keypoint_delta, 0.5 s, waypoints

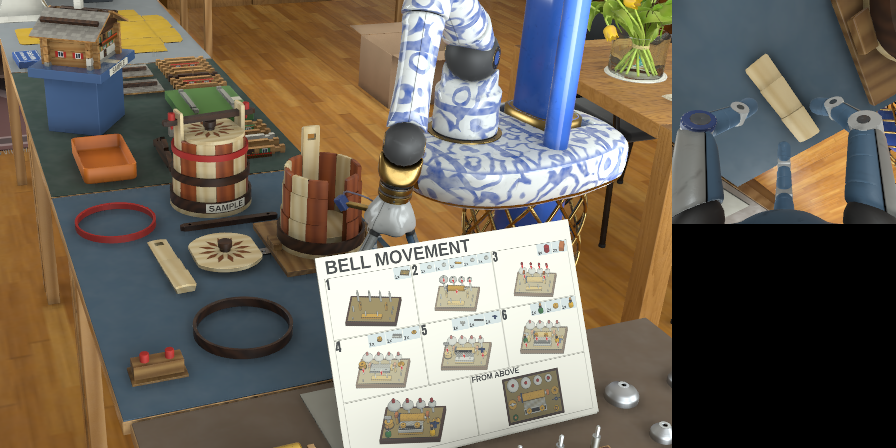R 116 836 1514, -9 99 7, 67 1 74, 68, tips 0 -42 146, 36 21 146, -36 21 147. Base. Camera 899, 2 44 90, 100 -4 0

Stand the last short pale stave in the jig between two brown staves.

R490548507531502482515500483t500499500i500500500m501500500 B500500500
